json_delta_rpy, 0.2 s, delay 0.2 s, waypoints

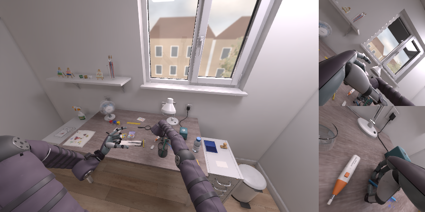R 743 92 -5, -7 -6 -100, 81 -58 -2, 7, tips 16 25 121, 16 59 122, 6 35 80, -9 32 70, -22 32 62. L 469 306 316, 47 -88 9, -85 -48 -23, 82, tips 15 25 137, 15 -109 141, 7 -35 80, -9 -32 70, -22 -32 63. Camera 61 19 814, 84 16 -52, 19 -98 0

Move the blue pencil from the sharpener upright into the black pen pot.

{"right": {"position": {"x": -0.9, "y": 0.7, "z": 0.8}, "rotation": {"roll": 0.4, "pitch": 0.2, "yaw": -0.1}, "grip": 0.07, "thumb": {"thumb_x": 0.0, "thumb_y": -0.1, "thumb_z": -0.1}, "index": {"index_x": -0.9, "index_y": 1.3, "index_z": 1.5}, "middle": {"middle_x": -0.1, "middle_y": 0.4, "middle_z": -0.4}, "ring": {"ring_x": 0.0, "ring_y": -0.2, "ring_z": 0.4}, "little": {"little_x": 0.0, "little_y": 0.0, "little_z": 0.1}}, "left": {"position": {"x": 0.8, "y": -0.2, "z": 0.0}, "rotation": {"roll": 0.1, "pitch": 0.0, "yaw": 0.0}, "thumb": {"thumb_x": 0.0, "thumb_y": -0.3, "thumb_z": 0.1}, "index": {"index_x": 0.6, "index_y": 0.1, "index_z": 0.1}, "middle": {"middle_x": -0.1, "middle_y": 0.3, "middle_z": -0.2}, "ring": {"ring_x": 0.0, "ring_y": 0.0, "ring_z": -0.1}, "little": {"little_x": -0.5, "little_y": -0.5, "little_z": -0.5}}}
